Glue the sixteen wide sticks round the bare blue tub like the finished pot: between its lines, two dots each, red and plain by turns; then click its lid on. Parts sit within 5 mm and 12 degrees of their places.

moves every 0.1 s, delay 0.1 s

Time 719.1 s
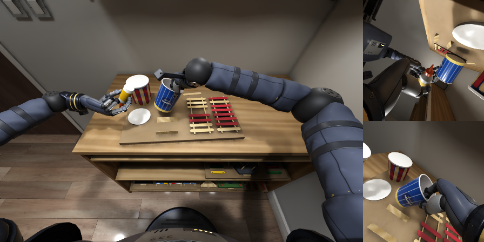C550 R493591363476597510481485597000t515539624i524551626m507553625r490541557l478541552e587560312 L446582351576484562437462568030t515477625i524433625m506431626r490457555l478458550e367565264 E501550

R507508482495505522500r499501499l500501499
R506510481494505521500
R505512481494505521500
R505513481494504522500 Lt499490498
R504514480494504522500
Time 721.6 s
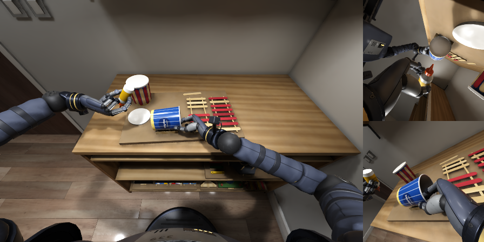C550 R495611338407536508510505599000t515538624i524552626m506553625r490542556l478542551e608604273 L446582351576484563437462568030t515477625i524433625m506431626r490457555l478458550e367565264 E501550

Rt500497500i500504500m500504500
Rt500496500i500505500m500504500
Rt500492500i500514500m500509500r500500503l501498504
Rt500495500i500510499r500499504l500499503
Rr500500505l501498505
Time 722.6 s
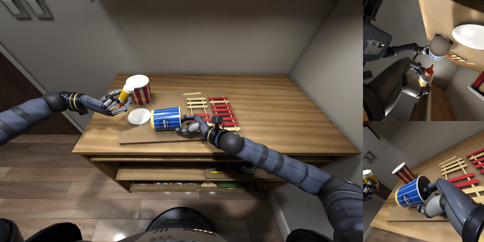C550 R498611338407537508510505599021t515529624i524565626m506564625r490542563l478540558e609603272 L446582351576484563437462568030t515477625i524433625m506431626r490457555l478458550e367565264 E501550

R525488507501500488500l501500501e521465511
R519485509501500483500r500499501
R514484510501500480500l500499501
R511484509501499479500r500499501
R510485508501499481500r500499501
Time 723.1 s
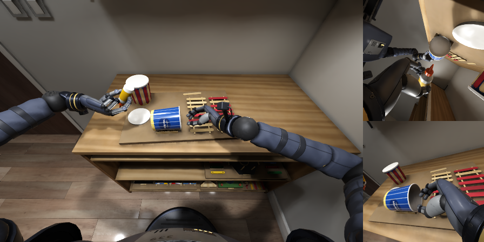C550 R510605342421560509511500599021t515529624i524565626m506564625r490541565l478539559e618587278 L446582351576484563437462568030t515477625i524433625m506431626r490457555l478458550e367565264 E501550

R507488507501500485500
R505492505500500489500l501500500
R503496503500500494500
hold
hold
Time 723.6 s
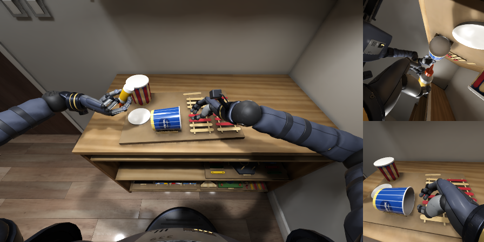C550 R513601345435576509510497599021t515529624i524565626m506565625r490540566l479539560e616578286 L446582351576484563437462568030t515477625i524433625m506431626r490457555l478458550e367565264 E501550

hold
Rt500496501i500506501m500497498
Rt500483503i498519503m499485486
Rt500470502i496530501m499478467
Rt501467498i493530497m500484461
Rt501476496i494520495m501495471
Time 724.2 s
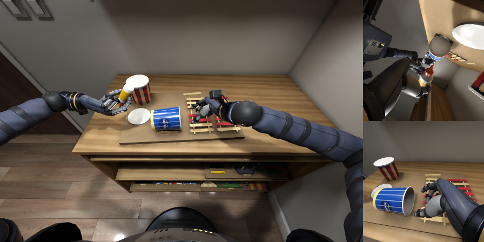C550 R513601345435576509510497599048t515505627i521591628m505544599r490540566l479539560e616578286 L446582351576484563437462568030t515477625i524433625m506431626r490457555l478458550e367565264 E501550

Ri496510497m501500486
Rm500500495
Rm500501496
hold
Rm500501498 L502500498
L512499492504500500500
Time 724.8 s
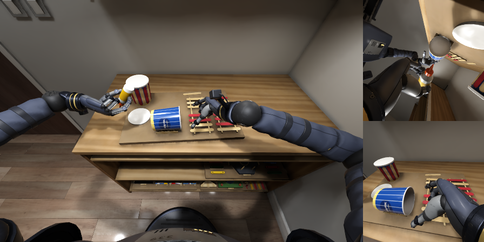C550 R513601345435576509510497599072t515488623i516606624m506543575r490540566l479539560e616578286 L446582351576484563437462568030t515477625i524433625m506431626r490457555l478458550e367565264 E501550

L524499485508500501500
L536498478511500501500
L542497473514500501500
L545498472515500501500
L545500473514500501500e502504504
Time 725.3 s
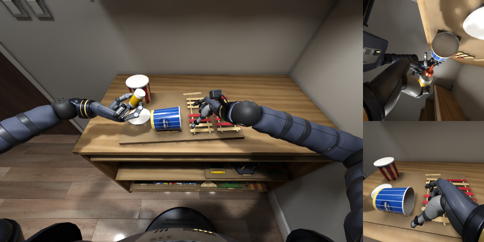C550 R513601345435575509510497599072t516487623i516606624m506544575r490540566l479539560e616578286 L460581342577475559437451561030t515477625i524433625m506431626r490457555l478458550e366566262 E501550

L545506478511500501500
L543511484508500501500
R500500500 L534515492504500500500
L523514498502500500500
L511508500
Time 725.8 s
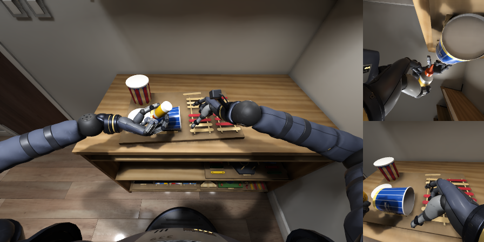C550 R513601345435576509510497599072t516487623i516606624m506544575r490540566l479539560e616578286 L483585331577466554437440550030t515477625i524433625m506431626r490457555l478458550e370573268 E501550

hold
L499500499
hold
hold
hold
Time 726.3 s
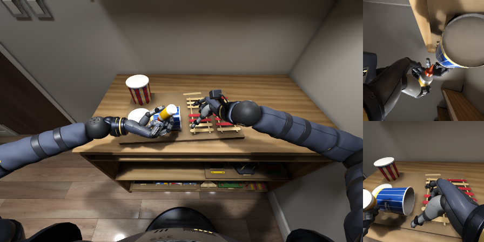C550 R513601345435575509510497599072t516487623i516606624m506544575r490540566l479539560e616578286 L486587331577466554438440550030t515477625i524433625m506431626r490457555l478458550e371575270 E501550

hold
R502491501500500498500t499505502i499490502 L501505506500501500500
R507484503500499495500t499512502i499483500 L502510512
R516492509499498489500t500512501i500485497 L500511512
R525506515499497483500t500511500i500488489 L498509508
R528512517499496480500i501488484e502481505 L499505503
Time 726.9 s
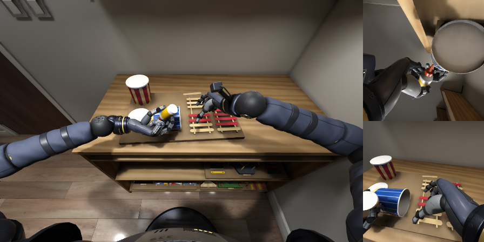C550 R518598348444583507508497600052t515498625i515587622m506544575r490540566l479539560e617573287 L486591335577465553438440550030t515477625i524433625m506431626r490457555l478458550e373577272 E501550

R529512517498495479500i501490487
R529512517498496479500t500501497i501490494 L501496497
R528513517499496480500t500506493i501491499 L504493495
R528513516499496480500t501512484i501489500 L516492496
R527512515499496481500t501510484i501495500 L528494498
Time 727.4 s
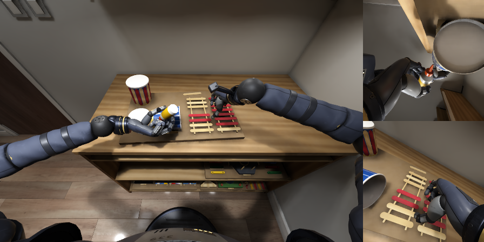C550 R535606357479598501499498600033t515509620i517569608m506544575r490540566l479539560e616566290 L487590335577466554438440550030t515477625i524433625m506431626r490457555l478458550e373577272 E501550

R521510513499497485500t501508490i501495500 L534496501
R515507509500498489500t501508496 L532499503
R507503504t501512499 L519503504
R501500501500500498500t501511500 L504506504
Rt500499499i500498499
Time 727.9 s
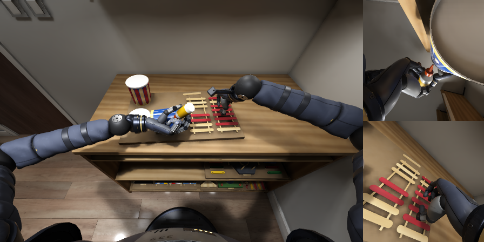C550 R544610362500600500494500600013t517526607i518563608m506544575r490540566l479539560e614564292 L501589336577465554438440550030t515477625i524433625m506431626r490457555l478458550e380580283 E501550

Rt500499499i501496498m500500498r500500498l500500499
R500500499t500501500i499500500m500500499r501500500l500500501 L501496498
Rm500500501r500500501l500500501 L503493497499500500500
Ri499502501m500500501r500500501 L501489503495500500500
Rt500502500i500501500 L499488510490500500500
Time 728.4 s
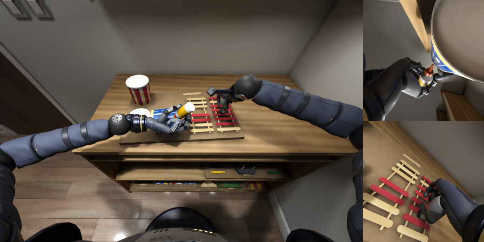C550 R544610362500600500494500600009t517529607i518562608m506544574r490540566l479539560e614564293 L501588336577466554438441551030t515477625i524433625m506431626r490457555l478458550e380579283 E501550

Rl500500499 L498490515488500500500
L499495516489500499500
L499501511494500499500
L498506505498500500500
L498505501
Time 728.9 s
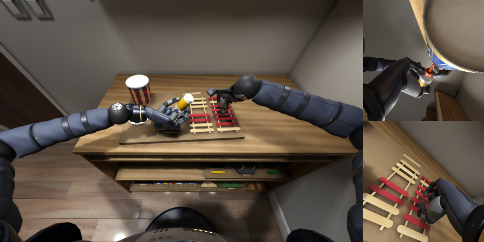C550 R544610362500600500494500600008t517530607i518563608m506544574r490540566l478539559e614564293 L500586343577475559438450560030t515477625i524433625m506431626r490457555l478458550e381574287 E501550

hold
L501496499
L499492498
L487494497t501490498i500504499
L473498497
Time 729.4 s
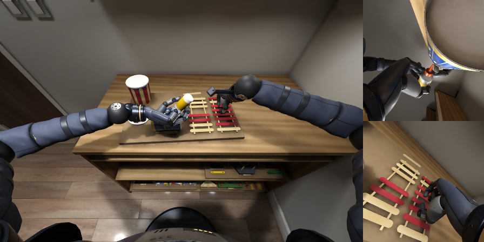C550 R544610362500600500494500600008t517530607i518563608m506544574r490540566l478539559e614564293 L499585342577475559438450560030t515477625i524433625m506431626r490457555l478458550e381574287 E501550

L466502498
L467505499
L480508501
L493509502
L500506502
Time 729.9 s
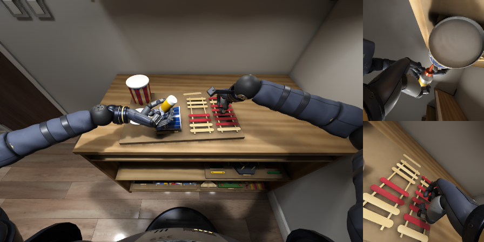C550 R544610362500600500494500600008t517530607i518563608m506544574r490540566l478539559e614564293 L486587342577475559438450560030t516477625i524433625m506431626r490457555l478458550e374573277 E501550

L501501501
L501495499
L501492497
L501494498
hold
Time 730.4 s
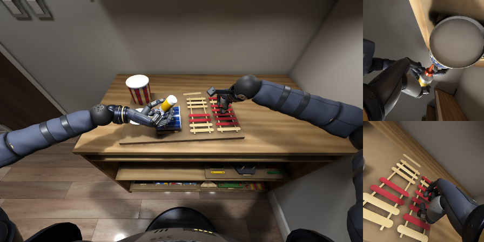C550 R544610362500600500494500600008t517530607i518563608m506544574r490540566l478539559e614564293 L486586342577475559438450560030t516477625i524433625m506431626r490457555l478458550e374573277 E501550

L500500500
hold
L500499501499500500500
L499496508495500499500
L498493516490500499500e505492512
L499495520487500499500e506490515
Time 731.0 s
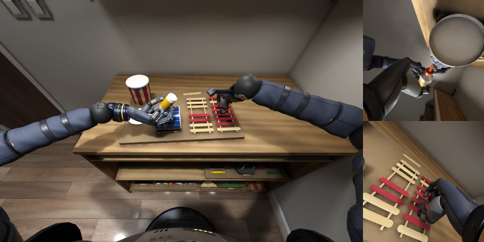C550 R544610362500600500494500600008t517530607i518563608m506544574r490540566l478539559e614564293 L485585344577478560437454563030t516477625i524433625m506431626r490457555l478458550e374573278 E501550

L499500519488500500500
L499505511493500500500
L498507503
L498505500
hold
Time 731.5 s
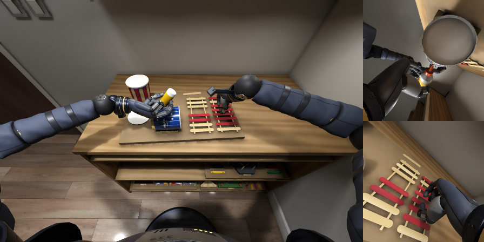C550 R544610362500600500494500600008t517530607i518563608m506544574r490540566l478539559e614564293 L485586351577486562437463569030t516477625i524433625m506431626r490457555l478458550e377570282 E501550

L501496500
L504492500
L516491501
L528493501
L534496502
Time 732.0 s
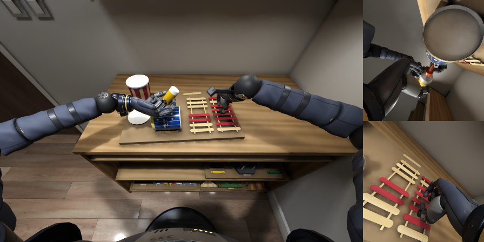C550 R544609362500600500494500600008t517530607i518563608m506544574r490540566l478539559e614564293 L489584351577486562437463569030t516477625i524433625m506431626r490457555l478458550e378570284 E501550

L532499502
L519504501
L505507499
L499505499
hold
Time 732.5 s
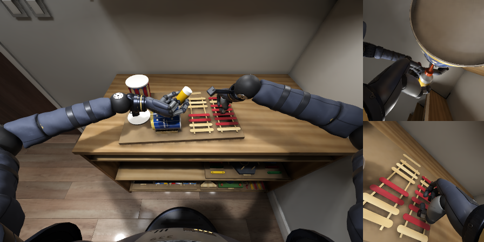C550 R544610362500600500494500600008t517530607i518563608m506544574r490540566l478539559e614564293 L500585351577486563437463569030t516477625i524433625m506431626r490457555l478458550e384571292 E501550

L500500500
hold
hold
hold
L500499500
L501495500
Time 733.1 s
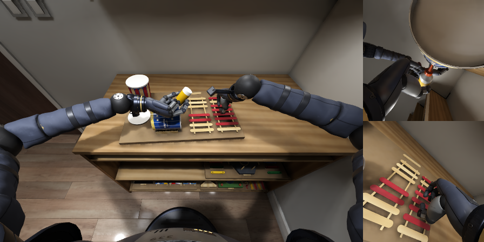C550 R544610362500600500494500600008t517530607i518563608m506544574r490540566l478539559e614564293 L500586352577486563437463569030t516477625i524433625m506431626r490457555l478458550e384572292 E501550

L501492501499500500500
L500493508495500500500
L499497516491500499500
L499502518488500499500
L499506516489500499500
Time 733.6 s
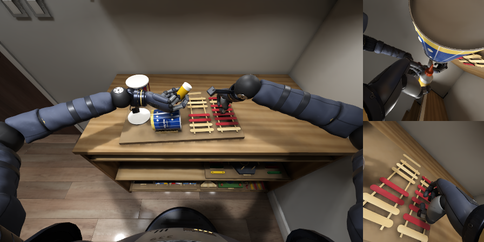C550 R544610362500600500494500600008t517530607i518563608m506544574r490540566l478539559e614564293 L499583356577491564437470572030t516477625i524433625m506431626r490457555l478458550e386570294 E501550

L499507508494500500500
L499508500
L499505497
hold
L501496502t499490498
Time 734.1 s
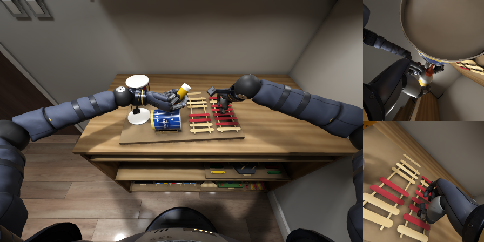C550 R544610362500600500494500600008t517530607i518563608m506544574r490540566l478539559e614564293 L499587359577496564437476574030t516477625i524433625m506431626r490457555l478458550e388570296 E501550

L499493503
L486494501
L472498499
L466502497
L468505496e485498483
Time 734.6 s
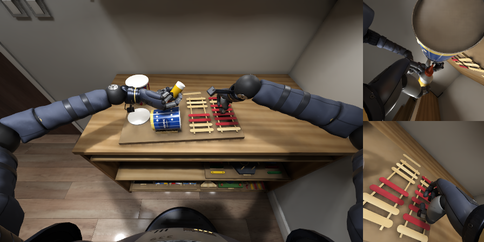C550 R544610362500600500494500600008t517530607i518563608m506544574r490540566l478539559e614564293 L493585359577496564437476574030t515477625i524433625m506431626r490457555l478458550e384569293 E501550

L480508496e490499488
L493508497
L500505498
hold
L500496501499500500500
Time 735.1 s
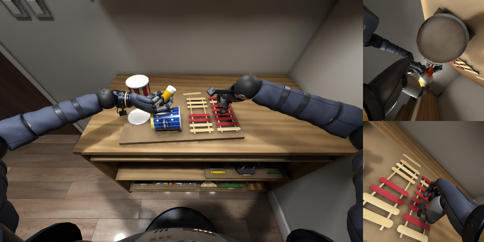C550 R544610362500600500494500600008t517530607i518563608m506544574r490540566l478539559e614564293 L484588357577496564437476574030t515477625i524433625m506431626r490457555l478458550e380569287 E501550

L500491503
L495484502500500500500
L486479499501500500500
L472479496503500500500
R498500498 L461483493505500500500
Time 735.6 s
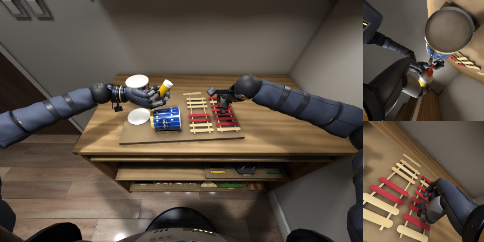C550 R544610361500600500494500600008t517530607i518563608m506544574r490540566l478539559e614564293 L481582358577496564437476574030t515477625i524433625m506431626r490457555l478458550e378566286 E501550

R490501490501499500500 L454494490506500500500
R480502480501497500500 L452504490507500500500
R471503471501496500500e495502505 L453508490508500500500
R465505466501496500500 L455508490508500500500
R465511465501496500500 L464506492506500500500
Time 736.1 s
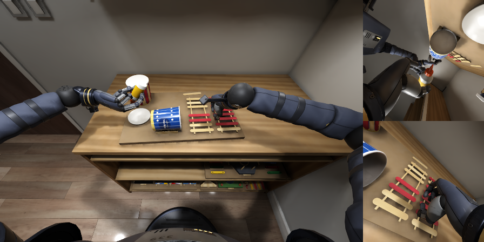C550 R535611352500600501490499600008t517530607i518563608m506544574r490540566l478539559e613565294 L455580353577488563437467570030t515476625i524433625m506431626r490457555l478458550e369563271 E501550

R469517468501496500500 L475504495504500501500
R481522480 L488502498
R493523493500499501500 L497501499501500500500t501490498
R500515499 L501500500
R501505500
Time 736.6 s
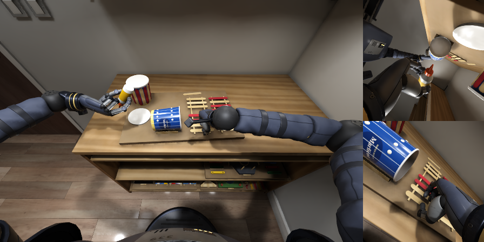C550 R524621341499600503486497599008t517530607i518563608m506544574r490540566l478539559e607572297 L446582350577485562437462568030t515477625i524433625m506431626r490457555l478458550e366562265 E501550

hold
hold
hold
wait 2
R500504500500500499500
R500509500
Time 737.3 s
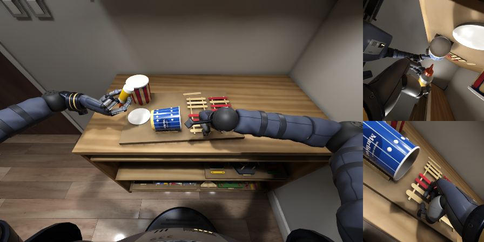C550 R524621341499600503486497599008t517530607i518563608m506544574r490540566l478539559e607573297 L446582351577485562437462568030t516477625i524433625m506431626r490457555l478458550e366562265 E501550

R500509499
R500505500e499499501
R500502500
hold
hold
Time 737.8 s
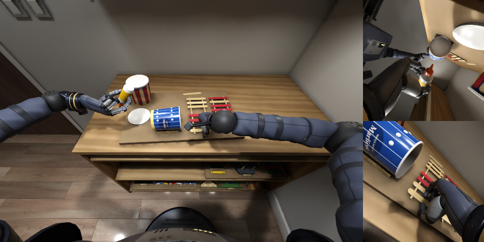C550 R524624341500600503485497599008t517530607i518563608m506544574r490540566l478539559e607573297 L446582351577485562437462568030t516477625i524433625m506431626r490457555l478458550e366562265 E501550

Rt500505500i500495500
hold
Ri500495500
Rt500499499i500499499
Rt501502498i501496498m500500498r500500498l501500499
